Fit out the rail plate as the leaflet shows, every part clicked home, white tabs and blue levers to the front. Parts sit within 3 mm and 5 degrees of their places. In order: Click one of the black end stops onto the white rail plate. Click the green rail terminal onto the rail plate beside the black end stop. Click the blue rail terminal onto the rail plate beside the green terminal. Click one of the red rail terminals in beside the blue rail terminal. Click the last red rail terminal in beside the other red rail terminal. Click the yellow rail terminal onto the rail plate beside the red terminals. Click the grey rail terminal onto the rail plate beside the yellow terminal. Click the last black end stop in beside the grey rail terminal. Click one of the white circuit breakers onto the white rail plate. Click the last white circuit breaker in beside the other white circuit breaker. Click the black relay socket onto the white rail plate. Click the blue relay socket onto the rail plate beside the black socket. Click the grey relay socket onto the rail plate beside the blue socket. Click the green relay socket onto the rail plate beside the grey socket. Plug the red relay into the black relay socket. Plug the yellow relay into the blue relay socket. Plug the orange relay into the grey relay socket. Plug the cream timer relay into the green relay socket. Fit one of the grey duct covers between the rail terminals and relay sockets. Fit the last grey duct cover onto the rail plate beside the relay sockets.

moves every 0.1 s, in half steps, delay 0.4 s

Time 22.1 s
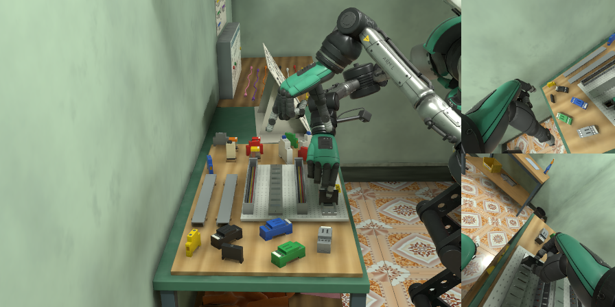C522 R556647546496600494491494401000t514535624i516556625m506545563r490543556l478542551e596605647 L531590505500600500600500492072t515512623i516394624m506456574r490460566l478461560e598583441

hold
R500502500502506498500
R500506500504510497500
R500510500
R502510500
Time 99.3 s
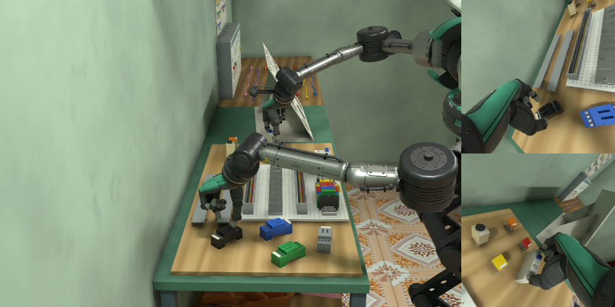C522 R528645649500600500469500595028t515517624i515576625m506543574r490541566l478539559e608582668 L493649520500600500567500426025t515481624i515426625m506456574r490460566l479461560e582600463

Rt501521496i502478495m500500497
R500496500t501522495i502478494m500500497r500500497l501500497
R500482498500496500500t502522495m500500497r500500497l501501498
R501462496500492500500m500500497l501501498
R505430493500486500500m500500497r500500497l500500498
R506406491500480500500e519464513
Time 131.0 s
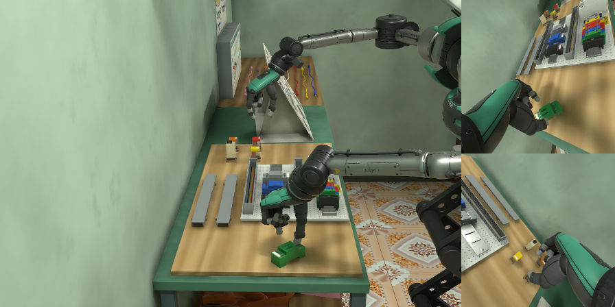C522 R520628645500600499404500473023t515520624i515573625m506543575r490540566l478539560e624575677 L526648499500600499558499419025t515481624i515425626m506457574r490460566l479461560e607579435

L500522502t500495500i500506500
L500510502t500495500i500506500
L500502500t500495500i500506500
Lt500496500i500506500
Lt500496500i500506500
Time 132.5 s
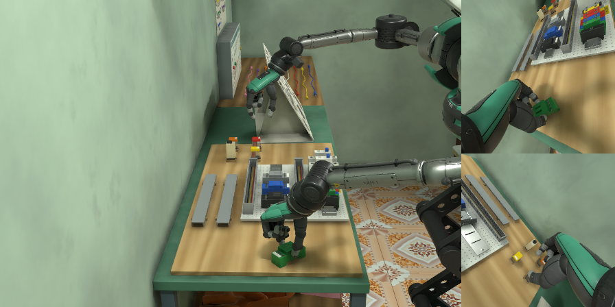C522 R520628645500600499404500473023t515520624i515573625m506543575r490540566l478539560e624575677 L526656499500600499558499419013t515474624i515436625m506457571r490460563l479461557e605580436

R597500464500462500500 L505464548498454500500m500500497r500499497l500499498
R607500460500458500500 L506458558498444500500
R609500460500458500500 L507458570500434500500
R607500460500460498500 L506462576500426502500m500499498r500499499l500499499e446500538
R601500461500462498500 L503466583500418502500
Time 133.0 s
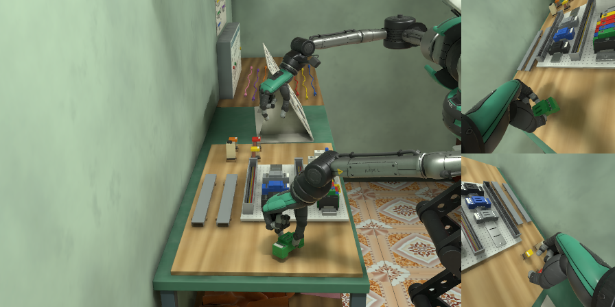C522 R532628640500600500409500457023t515520624i515573625m506543575r490540566l478539560e631576680 L527651504501600499572499431013t515473624i515435625m507456566r490460559l479460553e605579436

R593500463500464498500 L504472589500412502500
R574502470498470498500 L505480595498408502500r499498499
R551502481498478498500 L508490598498406500500e399496640
R529500491500488498500 L508496600498406500500e413494658
L508498598498406500500e433504667
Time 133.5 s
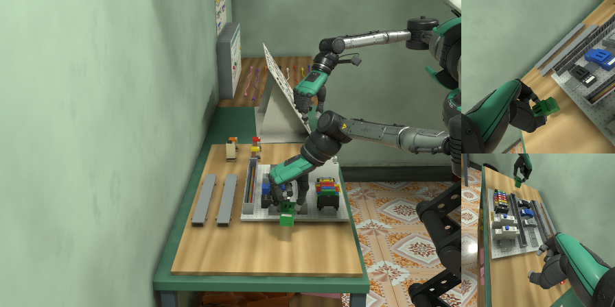C522 R559628630499600500430500429023t515520624i515573625m506543575r490540566l478539560e650578682 L528642523501600500599499487013t515473624i515435625m507455563r490459557l478459551e595577443

L509502596500408498500e454502671
R500500498 L511500594500410498500e475490667
L509498586500418500500e495482651
L508498576500428500500e507508631
L505498562500442500500
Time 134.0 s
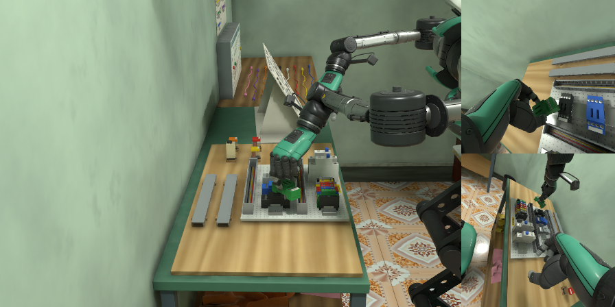C522 R569628626499600500440500420023t515520624i515573625m506543575r490540566l478539560e657578682 L529640546500600500582500557013t515473624i515435625m507455563r490457556l478459551e572577478

L505500548500454500500
L502498534500466502500
R500498500 L502500522500478502500
L502500512502490500500
hold
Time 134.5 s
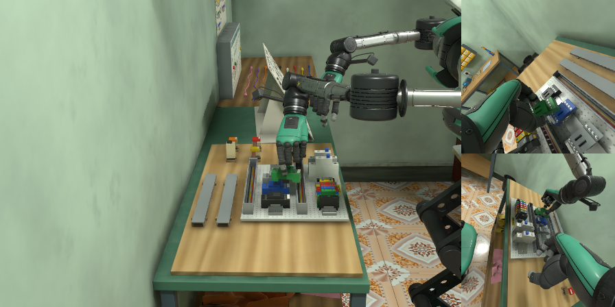C522 R569628626500600500440500420023t515520624i515573625m506543575r490540566l478539560e657578682 L531640567501600500527500596013t515473624i515435625m507455563r490457556l478459551e571578515

hold
L500498498500500502500
hold
B500499500
B502491500
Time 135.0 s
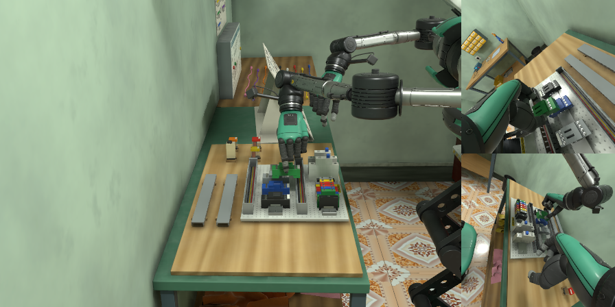C522 R568628626500600500440500420023t515520624i515573625m506543575r490540566l478539560e657578682 L532640572501600501509499600013t515473624i515435625m507455563r490457556l478459551e574580524

B505477500
B508463500
L498502513498500498500 B510454499
B510450499
B510452500
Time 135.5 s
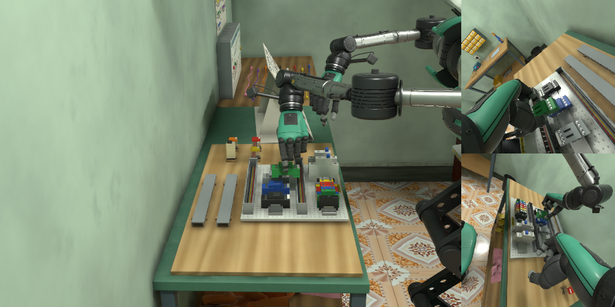C522 R568627627500600500440500420023t515520624i515573625m506543575r490540566l478539560e657578684 L532640573500600501509499600013t515473624i515435625m507455563r490457556l478459551e574580525

B508460500
R501496492500500500500 B505474500
B502488500
L502498491
R502496491
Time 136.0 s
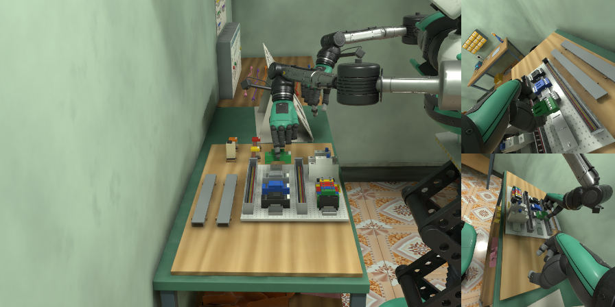C522 R565628653500600499439499420023t515520624i515573625m506543575r490540566l478539560e654578706 L529640599501600500509500600013t515473624i515435625m507455563r490457556l478459551e571580548

hold
hold
hold
hold
hold
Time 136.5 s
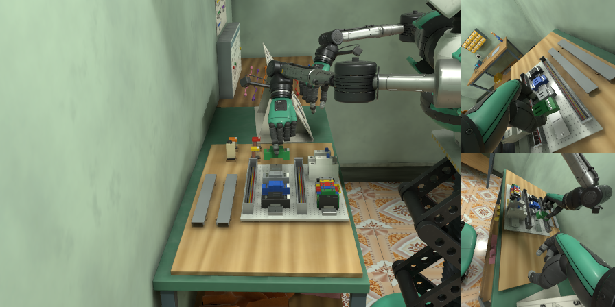C522 R565628656500600500439500420023t515520624i515573625m506543575r490540566l478539560e653578713 L528640602501600501509499600013t515473624i515435625m507455563r490457556l478459551e570580555

hold
hold
L496500501
L476500502
L458498504
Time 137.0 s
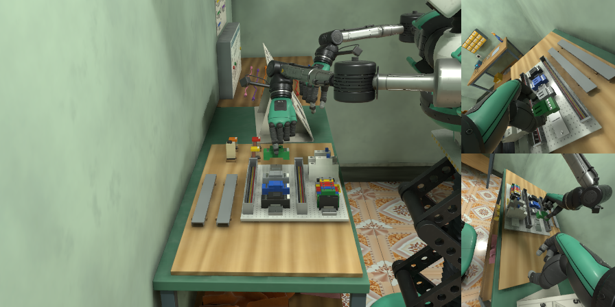C522 R565628657500600499439499420023t515520624i515573625m506543575r490540566l478539560e654578713 L528640603501600501509499600013t515473624i515435625m507455563r490457556l478459551e570580555

L454498504
L466502504
L506516501
L542530496500500502500
L546536494
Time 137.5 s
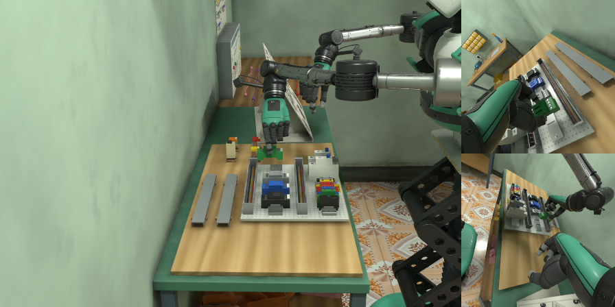C522 R565628657500600499439500420023t515520624i515573625m506543575r490540566l478539560e654578713 L522640603501600500509500600013t515473624i515435625m507455563r490457556l478459551e571581559

L528534495
L512522500t501479493
L506510501
L502502502
hold
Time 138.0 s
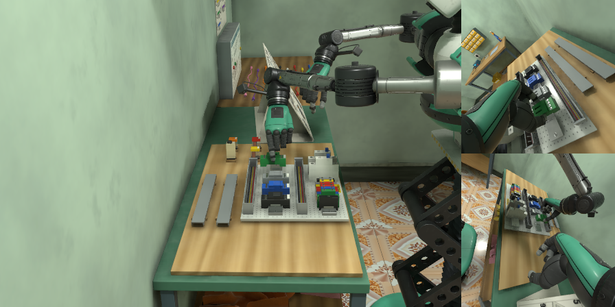C522 R565628657500600499439499420023t515520624i515573625m506543575r490540566l478539560e654578713 L526646603500600501509499600013t515473624i515435625m507455563r490457556l478459551e571583557

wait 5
L502502500500498500500
L502506502500496500500
L502510502
L500512502
L500510500
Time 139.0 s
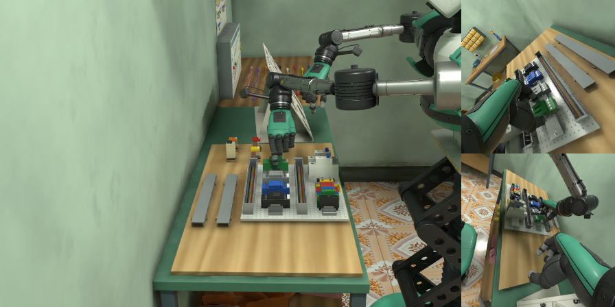C522 R565628657500600499439499420023t515520624i515573625m506543575r490540566l478539560e654578713 L528648603500600501509499600013t514473624i515435625m507455563r490457556l478459551e571585556

L500506500
L500506498
L500510500
L500510500
L502508500
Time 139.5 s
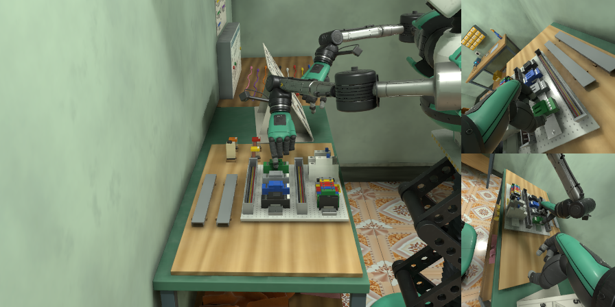C522 R565628657500600499439499420023t515520624i515573625m506543575r490540566l478539560e654578713 L528651604500600501507499600013t514473624i515435625m507455563r490457556l478459551e572587558

L502508500
hold
hold
hold
L500502500t501489497i502511497
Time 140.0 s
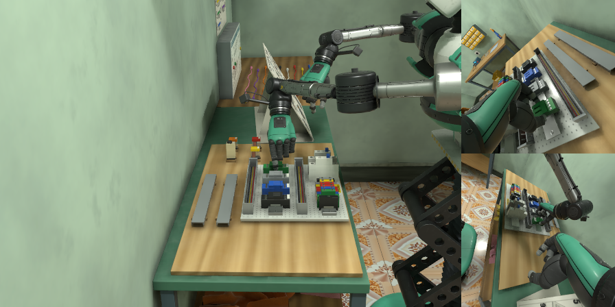C522 R565628657500600499439499420023t515520624i515573625m506543575r490540566l478539560e654578713 L528653603500600500507500600013t514473624i515435625m507455563r490457556l478459551e572588558

L500500500t499500500i500501500
Lt500501500i500499500
R498500500500502500500 L500498500t500501500i500499500
R488502500500512500500 L500484498t500502500i500498500
R473508499500528500500 L501464494500504500500t500502500i500498500
R447516500500552500500 L499432484500512502500t501507500i500493500m500501504r500501504l500500502
R423524500500574500500 L497408470500520500500t501505500m500502507l500501503
R402532500500584502500 L491406451500532500500m500502507r500502507l501502506e478420423
R388538500500584502500 L488422435500544498500m500500506r500500504e483424406
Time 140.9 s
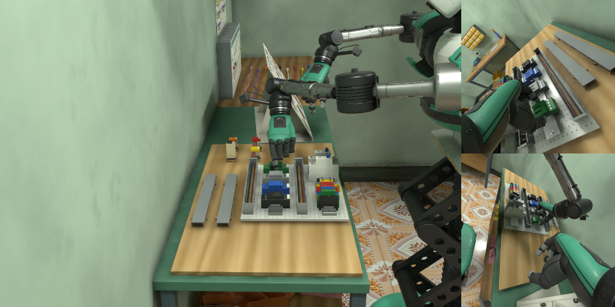C522 R564628657500600499437499422023t515520624i515573625m506543575r490540566l478539560e653578713 L528652603500600500507500600017t514476624i515432626m507455563r490457556l478459551e572587558

R382542499500574502500 L483454418498558498500m500499504r500499503l500500503e489446384
R382540499502562502500 L480480402498570498500m500499503r500500502l500500502e500462364
R392538499502544502500 L479496386500580498500l500500502e516472341
R404528499503528504500 L478496378500588500500e539476324
R433520500502516502500 L479500374500592500500r500501501e563492320
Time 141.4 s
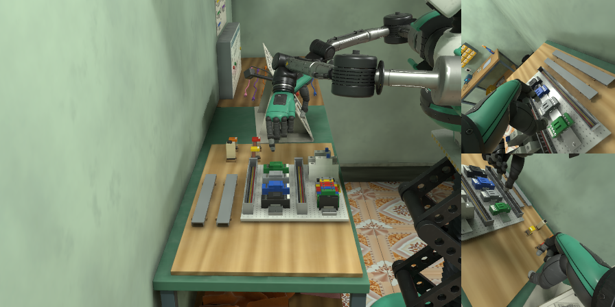C522 R544635658501600499404501472023t515520624i515573625m506543575r490540566l478539560e637579713 L526632594500600501529499596024t514481624i515426626m507457571r490459562l479461556e567572541

R460512501 L481500371500594498500m500500501l501500501e586502328
R482504503 L481500371500594498500r500501501e605512342
L479498374500592500500r500500501
L481502384500584500500r500500501
L481500394502578500500
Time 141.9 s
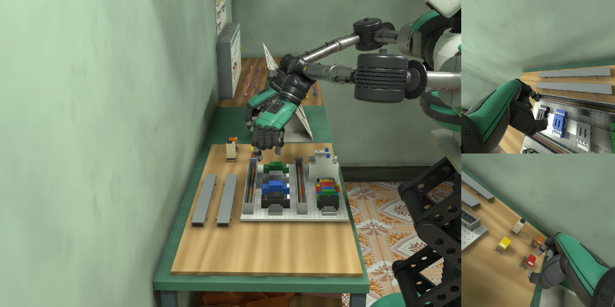C522 R518644657501600500400501507023t515520624i515573625m506543575r490540566l478539560e612581704 L520629566500600501586500552025t514481624i515425626m507457573r490459565l478461559e573566500

L480500402502572500500
L478498404502568500500
L481498408500568500500
R500500500 L482498412500566502500
L483498416500564502500
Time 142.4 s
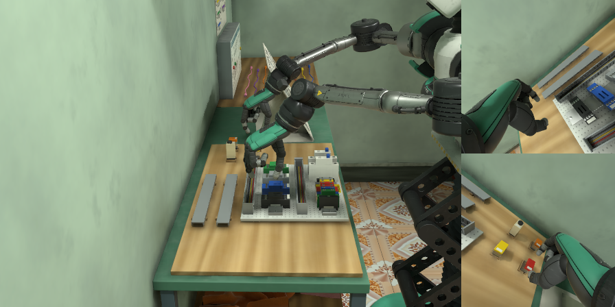C522 R516644658500600500400500508023t515520624i515573625m506543575r490540566l478539560e611581703 L515629535501600500597499476025t514481624i515425626m507457574r490460566l479461560e599571469

L485498428502556502500
L490498443502546502500e472496515
R500500500 L493498461500532500500e476494515
L495496474498520500500
L500500488500510500500
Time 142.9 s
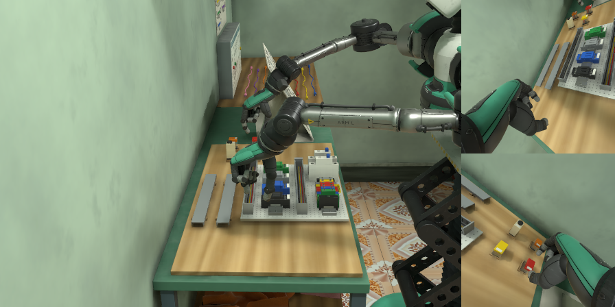C522 R516645658500600500400500508023t515520624i515573625m506543575r490540566l478539560e611581703 L510629511500600499568499427025t514481624i515425626m507457574r490460566l479461560e604575466

hold
hold
hold
hold
L500500500
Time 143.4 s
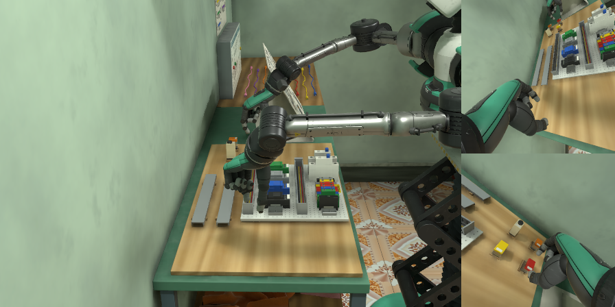C522 R516645658500600500400500508023t515520624i515573625m506543575r490540566l478539560e611581703 L508629501500600500547500412025t514481624i515425626m507457574r490460566l479461560e599575468

R500500502
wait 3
Li500499500
Lt500505501i501493501m499500508
Lt500516502i504483502m498492528
Lt501524500i506478500m498465546
Lt501525498i506478498m500443541
Li505485497m501453523
Lm502471504
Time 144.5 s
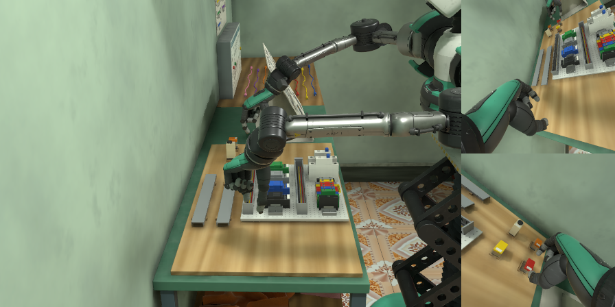C522 R516645658500600500400500508023t515520624i515573625m506543575r490540566l478539560e611581703 L508629501500600501547501412027t514482624i515423626m506457576r490460566l479461560e599575468

Lm501486499
Li501500500
hold
hold
hold
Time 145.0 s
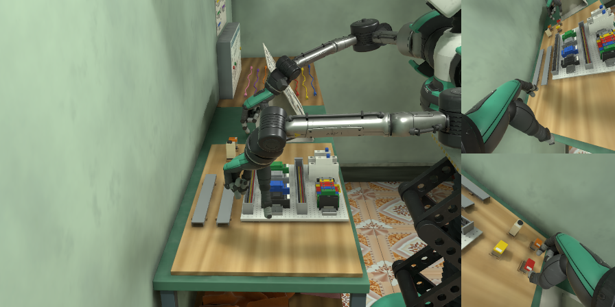C522 R516645658500600500400500508023t515520624i515573625m506543575r490540566l478539560e611581703 L508629501500600501547501412096t515511623i523394624m506402626r490460566l479461560e599575468

R502512500
R504526501
R502532502
R500528500t500502500i500499500
R500518500t500504500i500496500
R502510500
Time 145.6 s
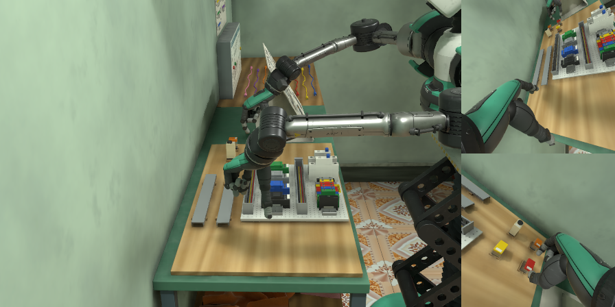C522 R516645658500600500400500508023t515520624i515573625m506543575r490540566l478539560e611582703 L508629501500600501547501412096t515512623i524396625m506394625r490460566l479461560e599575468

Rt500504500i500496500
Ri500496500
Rt500503500
Rt500503500i500496500
Ri500496500
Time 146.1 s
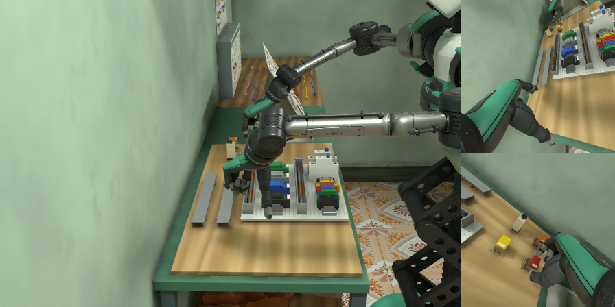C522 R516652658500600500400500508019t515523624i515570625m506543575r490540566l478539560e610584703 L508629501500600501547501412096t515512623i524396625m506394625r490460566l479461560e599575468

Rt500498500i500499500
Rt500506499i501494499m500500499r500500499l500500499
Rt501515496i502486496m500500497r500500497l501500497
R500498498t502522493i503481493
R500484498t502520494m500500497r500500497l501501497
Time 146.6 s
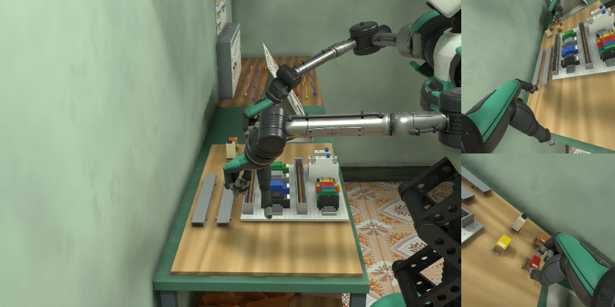C522 R516652658500600500400500508013t516526624i515566625m506543575r490540566l478539560e610584703 L508629501500600501547501412096t515512623i524396625m506394625r490460566l479461560e599575468

R501464494t502520494i503480493m500500497r500500497l501500497
R503440481m500500497r500500497e498476500
R506428464m500500497r500500497l500500498e491472496
R506440442m500500497r500500497l500500498e479478488
R506466424500500500500e468490479
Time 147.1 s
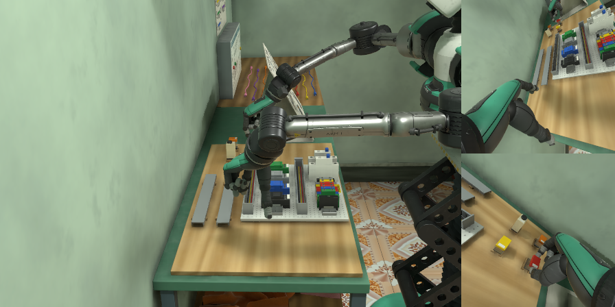C522 R516650658500600500400500508011t516528624i516564625m506544571r490540563l479540557e610583703 L508629501500600501547500412096t515512623i524396625m506394625r490460566l479461560e599575468

R506486401m500500497r500501497l500501498e453496468
R507494385e441500454
R509498370m500500497e432500439
R509500362e427500426
R511498358m500501498r499501499l500501499e427502414
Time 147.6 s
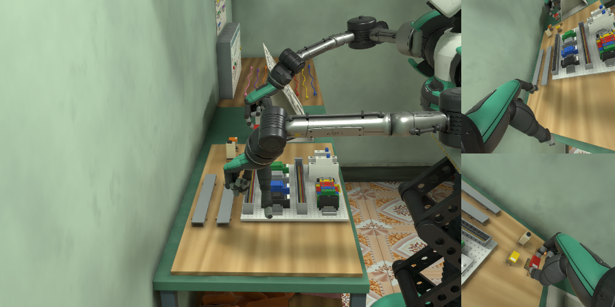C522 R517637644500600500400500508011t516528624i516564625m507544567r490540559l479539553e607579701 L508629501500600501547501412096t515512623i524396625m506394625r490460566l479461560e599575468

R513500357e432504407
R511500358e439504399
R511500360r500502499e445504390
R511498360e457504388
R512500364e467504384
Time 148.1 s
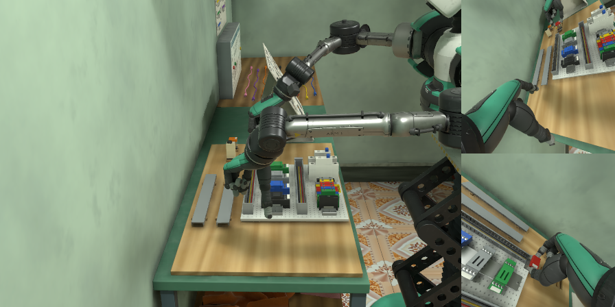C522 R519637614500600500400500508011t516528624i516564625m507544563r490541557l478541552e590579684 L508629501500600501547501412096t515512623i524396625m506394625r490460566l479461560e599575468

R510498376e478504390
R509500395e486506403
R507498415e494504422
R506500434e499504437
R504504457e502510457
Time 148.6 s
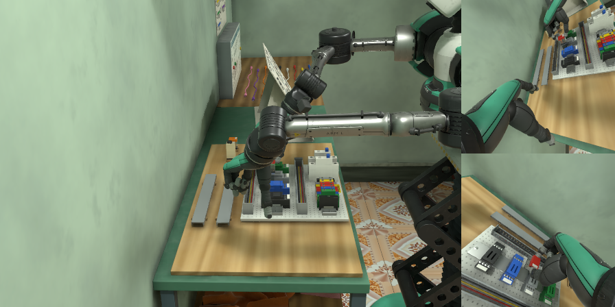C522 R522637574500600500400500508011t516528624i516564625m507545563r490543556l478541551e577580656 L508629501500600501547501412096t515512623i524396625m506394625r490460566l479461560e599575468

R504512475e504518475
R502512489e502522489
R499506496e501518496
hold
R500498500
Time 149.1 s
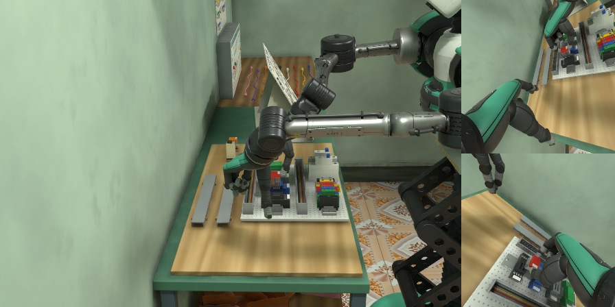C522 R524637556500600501400500508011t516528624i516564625m507545563r490543556l478541551e575581636 L508629501500600501547501412096t515512623i524396625m506394625r490460566l479461560e599575468

R502500500
hold
hold
hold
hold
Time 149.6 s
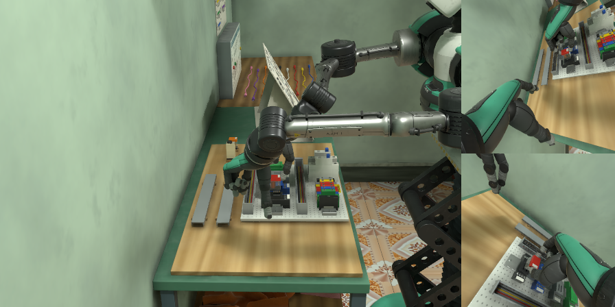C522 R524639555500600500400500508011t516528624i516564625m507545563r490543556l478541551e575584635 L508629501500600501547501412096t515512623i524396625m506394625r490460566l479461560e599575468

R500502502
R500504502500502500500
R500506500
R500506500
R500506500t503521494i502481494
R502506500
R502508500
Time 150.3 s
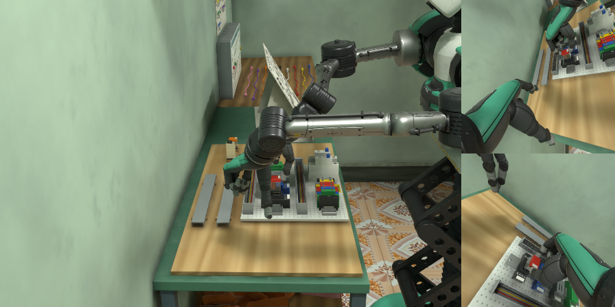C522 R524639555500600500400500509011t516528624i516564625m507545563r490543556l478541551e575585635 L508629501500600501547501412096t515512623i524396625m506394625r490460566l479461560e599575468

R502512500
R500518500
R500522500e502520500
R500520502e502520500
hold
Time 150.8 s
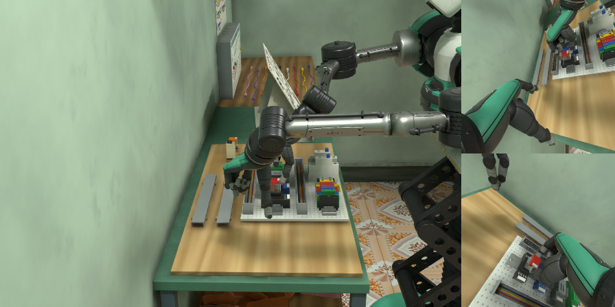C522 R524641555500600500400500509011t516529624i515565625m507545563r490543556l478541551e576586634 L508629501500600501547501412096t515512623i524396625m506394625r490460566l479461560e599575468

hold
Rt501519494i503479493
Rt501514496i503484495
R500506500t500505499i501495499
R500502502t500499500i500501500
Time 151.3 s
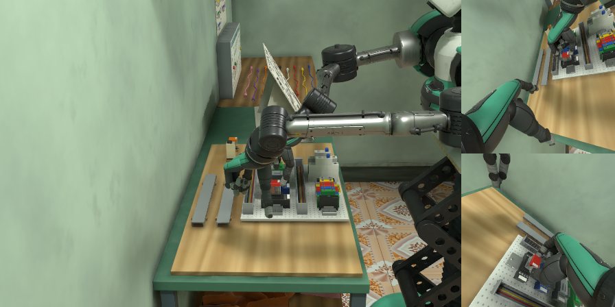C522 R524643555499600500400499509011t516529624i515565625m507545563r490543556l478541551e576588634 L508629501500600501547501412096t515512623i524396625m506394625r490460566l479461560e599575468

R500500500t500499500i500502500
R500498502t500499500i500502500
R501486504t500498500i500502500
R499472508t500495500i500505500m500500502r500499501l500499501
R496468523t499494500i500505500m500499506r500499502l501498503
R494476544r500498506l501498505
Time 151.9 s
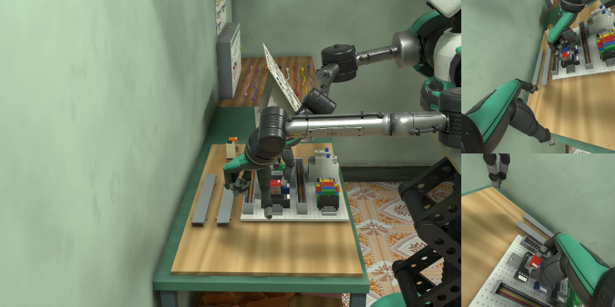C522 R524642555500600500400500509014t516527624i515567625m507545563r490543556l478541551e576588635 L508629501500600501547501412096t515512623i524396625m506394625r490460566l479461560e599575468

R493488570m500500506r500499504l500499503
R490496591m500500506r500497504l500500502e504494587
R488498614r500499505l500500502e513494605
R485498629e523494614
R484498637e536498617
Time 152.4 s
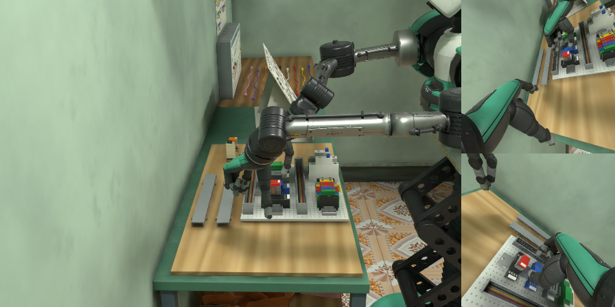C522 R523637561500600500400500509022t516521624i515573625m507544568r490541560l479539555e575586639 L508629501500600501547501412096t515512623i524396625m506394625r490460566l479461560e599575468

R485502639m500500501l501500502e543498612
R485500639500498498500r500500501e552494606
R484500637e556494595
R486498633l500500501e558494583
R488504624e555498569
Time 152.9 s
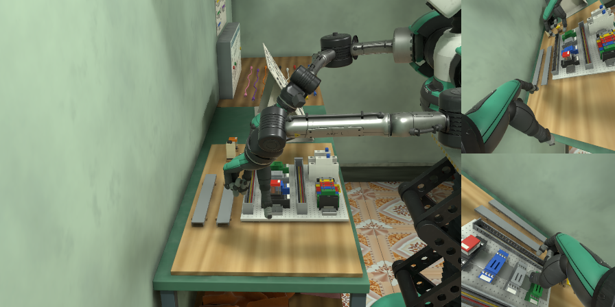C522 R519637592499600500400499509023t515520624i515573625m507544573r490540565l478539557e580585666 L508629501500600501547501412096t515512623i524396625m506394625r490460566l479461560e599575468

R490514603e548502552
R490528581e537508536
R494538556e524510522
R496538535
R499524514
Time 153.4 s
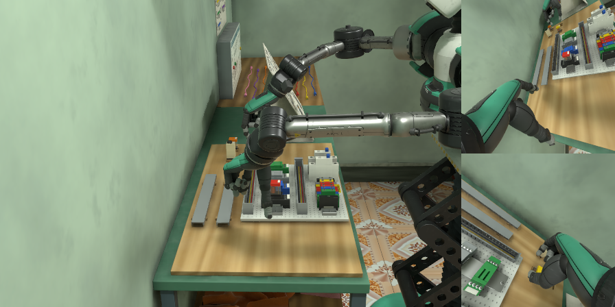C522 R516637626500600500400500508023t515520624i515573625m507543574r490540566l479539559e594584689 L508629501500600501547501412096t515512623i524396625m506394625r490460566l479461560e599575468

hold
R500500500
hold
hold
R500512498
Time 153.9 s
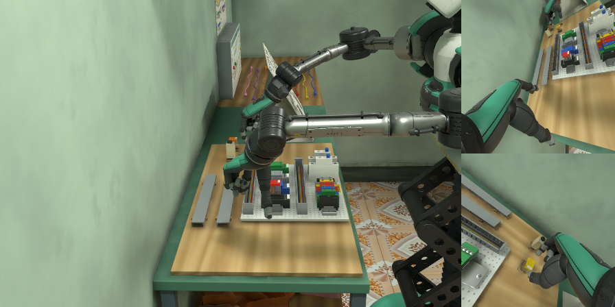C522 R515645637500600500400501508023t515520624i515573625m507543574r490540566l479539559e600586695 L508629501500600501547500412096t515512623i524396625m506394625r490460566l479461560e599575468

R500524498502500502500
R500532498
R500528500t500502500i500497500
R500518500t500504500i500495500
R500508500i500495500
Rt500504500i500495500
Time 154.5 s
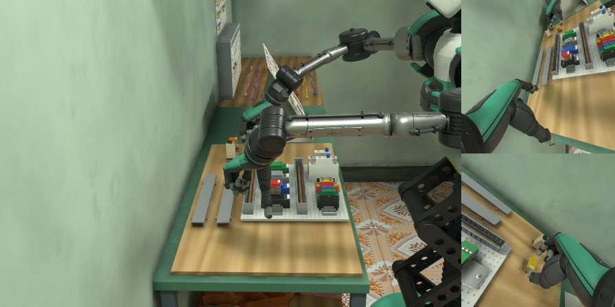C522 R515648637500600501400500508023t515520624i515573625m507543574r490540566l479539559e600587695 L508629501500600501547501412096t515512623i524396625m506394625r490460566l479461560e599575468

R502500500t499503500i500495500
Rt499503500i500495500
Rt499503500i500495500
R500500500t500503500i500496499
Rt502511497i502488496m500500498r500501498l500500499
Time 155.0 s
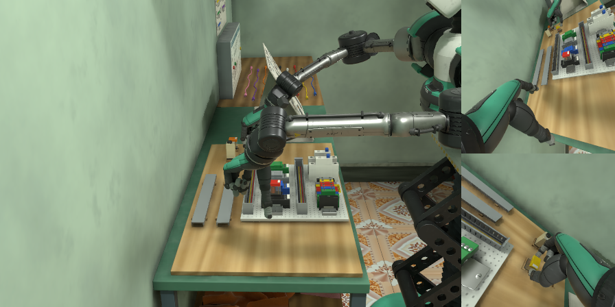C522 R514652637500600501400500508015t516525624i515567625m507543574r490540566l479539559e600589694 L508629501500600501547501412096t515512623i524396625m506394625r490460566l479461560e599575468

Rt502519494i503481493m500500497r500500497l501500497
Rt502521493i503480493m500500497
R500496500t502522493m500500497r500500497
R501482496t502521494i504480493m500500497r500500497l501501498
R502464489m500500497l501500498
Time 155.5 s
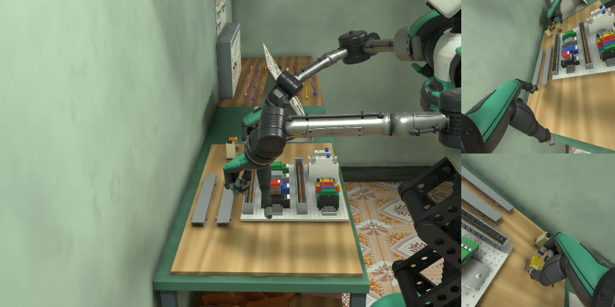C522 R514652637500600501400500508012t515526624i515564625m507544573r490540565l478539559e600589694 L508629501500600501547501412096t515512623i524396625m506394625r490460566l479461560e599575468

R506442468m500500497r500500497l500500498
R510428441m500500497l500500498e474474478
R515440406e456478457
R518466379m500500497r500501497l500501498e444488439
R521488362e437500420
